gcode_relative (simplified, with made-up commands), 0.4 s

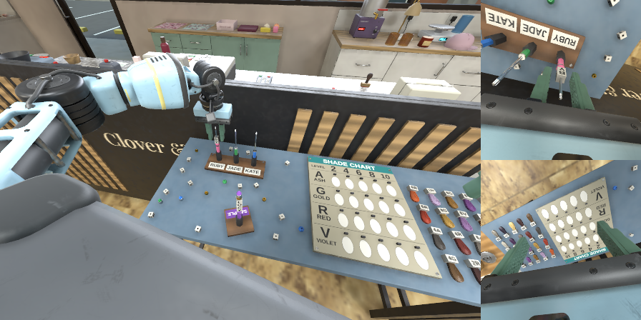R 399 -280 1180, 0 0 -100, 0 100 0, 110. L 564 295 982, 0 0 -100, -24 97 0, 31. Base. Head 22 47. Camera 146 30 1387, 63 26 -73, 38 -92 0

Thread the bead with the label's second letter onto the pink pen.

T2 G91 G1 X-19.2 Y-8.9 Z18.0 A-0.5 B-0.1 C1.2 S30.6
